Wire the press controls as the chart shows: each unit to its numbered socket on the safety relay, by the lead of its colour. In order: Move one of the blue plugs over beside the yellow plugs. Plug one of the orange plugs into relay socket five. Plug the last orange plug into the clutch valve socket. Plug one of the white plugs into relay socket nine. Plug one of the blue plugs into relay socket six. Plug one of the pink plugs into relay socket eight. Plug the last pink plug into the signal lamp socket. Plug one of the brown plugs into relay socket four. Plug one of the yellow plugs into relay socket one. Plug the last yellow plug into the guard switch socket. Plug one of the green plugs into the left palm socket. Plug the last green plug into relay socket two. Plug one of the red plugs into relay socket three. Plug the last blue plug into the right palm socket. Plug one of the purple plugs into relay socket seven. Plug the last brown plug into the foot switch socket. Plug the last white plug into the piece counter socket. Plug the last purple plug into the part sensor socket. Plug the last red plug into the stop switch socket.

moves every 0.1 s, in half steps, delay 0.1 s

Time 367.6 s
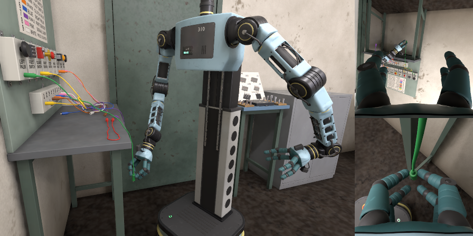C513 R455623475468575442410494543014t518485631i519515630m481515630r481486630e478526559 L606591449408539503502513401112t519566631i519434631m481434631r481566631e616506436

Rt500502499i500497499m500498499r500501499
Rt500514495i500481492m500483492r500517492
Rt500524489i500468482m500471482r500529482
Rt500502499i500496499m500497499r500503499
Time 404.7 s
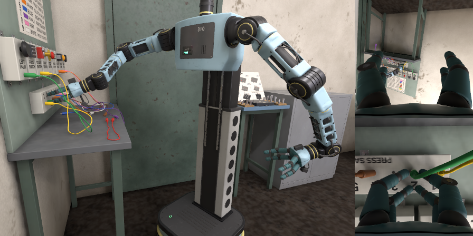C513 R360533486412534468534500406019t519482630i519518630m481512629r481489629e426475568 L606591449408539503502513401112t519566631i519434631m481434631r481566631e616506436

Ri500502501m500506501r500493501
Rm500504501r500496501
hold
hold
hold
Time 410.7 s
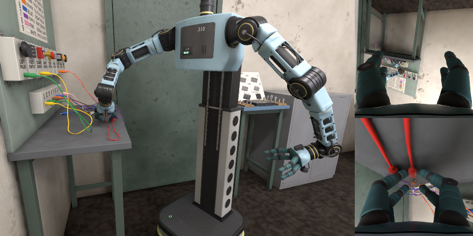C513 R410560516474567569407501463017t518484631i519517631m481517631r481483631e425487545 L606591449408539503502513401112t519566631i519434631m481434631r481566631e616506436

R506500501i500496500m500496500r500503500
R504506502t500500501i500499500m500500501r500501500
R503514500t500508496i500484493m500486494r500514494
R501518502t500516491i500471483m500474485r500526485
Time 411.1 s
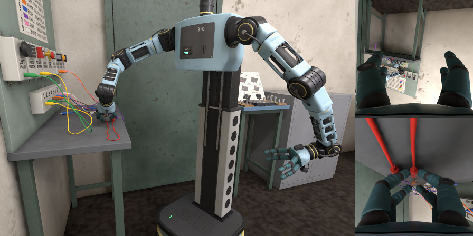C513 R410560516473567569407500463012t519487631i519514632m481512631r481488631e426487545 L606591449408539503502513401112t519566631i519434631m481434631r481566631e616506435

R501520502t501519489i500466479m500470481r500529481
R502520503i500468482m500477485r500523485
R502520503t500521489i500464477m500473481r500527481
Rt500522488i500462475m500471479r500529479
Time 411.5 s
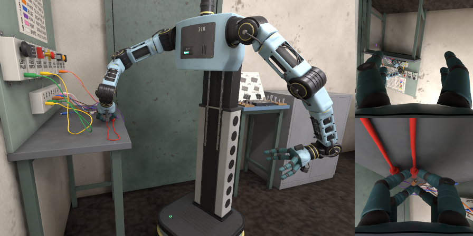C513 R410561516472567569407499464008t518489629i519513631m481505628r481495628e426487544 L606591449408539503502512401112t519566631i519434631m481434631r481566631e616506436

R502518503i500462474m500470478
R502502503r500529478
R501484502501496494500
R496468501499484496500
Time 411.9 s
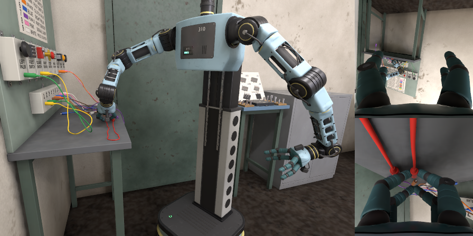C513 R410561516472567569407498464008t518489629i519513631m481505628r481495628e426487545 L606591449408539503502513401112t519566631i519434631m481434631r481566631e616506436

R487452499499470498500t501520489i500465478m500473481r500527481
R483448500499456498500t500515493i500473485m500480488r500520488
R477450499498446497500t500509496i500481491m500488494r500511494
R470454496498442497500t500512495i500477489m500485492r500515492e492456545
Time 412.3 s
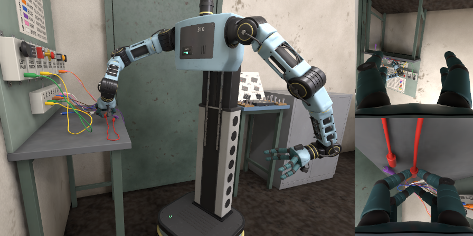C513 R408554515463568563414500449008t519489629i519513631m481505628r481495628e424483549 L606591449408539503502513401112t519566631i519434631m481434631r481566631e616506435

R468456496497440500500t500515493i500473486m500481489r500519489e496458547
R467458494500440503500t500510496i500481492m500488494r500512494e500462549
R468460493501440502500e504466551
R465462493502440503500
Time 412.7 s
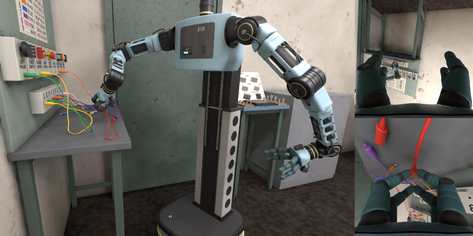C513 R402546514443569544438499422008t518488629i519513631m481505629r481495628e423475558 L606591449408539503502513401112t519566631i519434631m481434631r481566631e616506436

R461464490502440503500
R459466490501440504500
R456470490501440504500t500513495i500478489m500485492r500515492
R448474485501440504500t500515493i501474486m500481489r500519489
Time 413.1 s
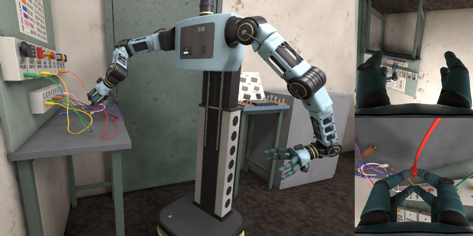C513 R395539511430568521471500404009t518488629i519513631m481506629r481495629e425470569 L606591449408539503502513401112t519566631i519434631m481434631r481566631e616506435

R438476482499438506500t500517492i501471484m500478487r500522487
R429482479499438506500t500519490i501469481m500476484r500524484
R425490477499440506500t500521489i501467479m500474482r500526482
R423496478498450504500i501466478m500473481r500527481
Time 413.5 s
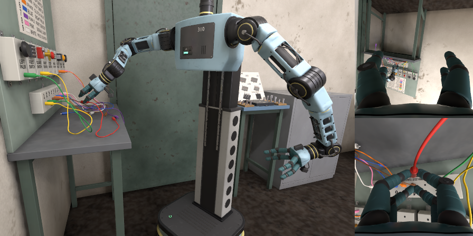C513 R384535507425566494508500400008t518489629i519512631m481505629r481495628e430466580 L606591449408539503502512401112t519566631i519434631m481434631r481566631e616506435

R424498475498462504500i501466478r500526482
R421502475i501466478
R423506474498490501500
R446506482i501467479m500474482
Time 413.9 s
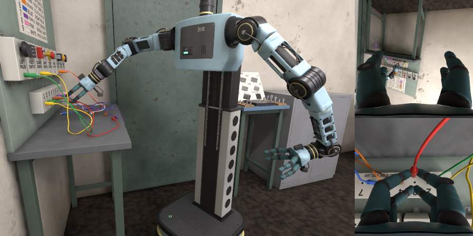C513 R371535503428564475532500405007t518489629i519512631m481505629r481495628e431465581 L606591449408539503502512401112t519566631i519434631m481434631r481566631e616506435

R473502490
hold
Rt500515494i501474486m500481489r500519489
Rt500509497i501483492m500489495r500510495
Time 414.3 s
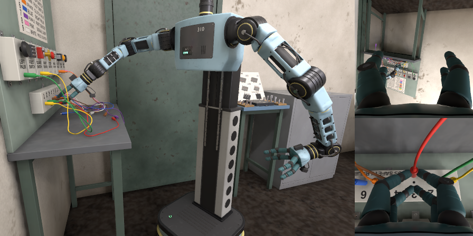C513 R364536500428564474534500406007t518489629i519512631m481505629r481495628e429466578 L606591449408539503502513401112t519566631i519434631m481434631r481566631e616506435

R500498500498500501500t500508497i501484493m500491495r500509496
R492490499497496510500i501484493
R482482495495492518500i501485494r500509496
R478484493494494516500i501485494m500491496
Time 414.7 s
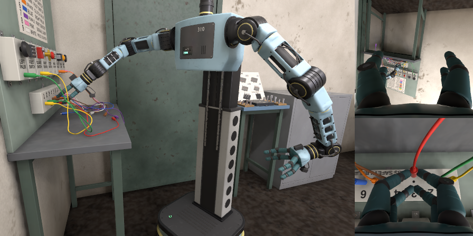C513 R363535500427563473535500406009t518488630i519513631m481506629r481494629e429466578 L606591449408539503502513401112t519566631i519434631m481434631r481566631e616506435

R481492494t500508497i501485494r500508496
R488498496i501485493
Ri501485494m500492496
Ri501486494
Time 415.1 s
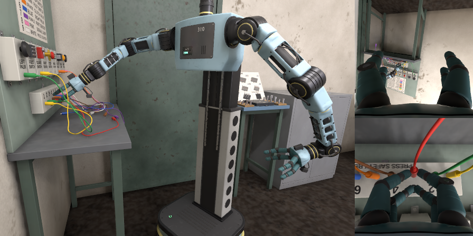C513 R359533498424557470537500407009t518488630i519513631m481506629r481494629e429467577 L606591449408539503502512401112t519566631i519434631m481434631r481566631e616506435

Ri501486494
Ri501486494
R500498500i501486494
R496498498i502486494r500507496
R490498497500500503500t500507497i502486494
R488498496i502486494
